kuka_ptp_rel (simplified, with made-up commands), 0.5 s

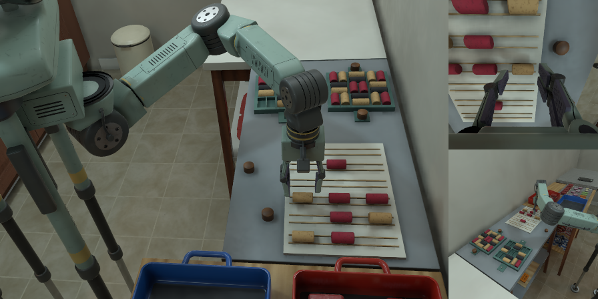R joints -26 107 83 107 72 92 29, 633 -232 63, 0 0 -100, -93 37 0, 54. Torso joints 619. Base. Camera 372 -874 795, 12 74 -66, 96 -25 -11

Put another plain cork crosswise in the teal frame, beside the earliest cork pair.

PTP_REL {A1 -0.27, A2 -0.69, A3 0.84, A4 0.63, A5 0.89, A6 -0.75, A7 -0.07}
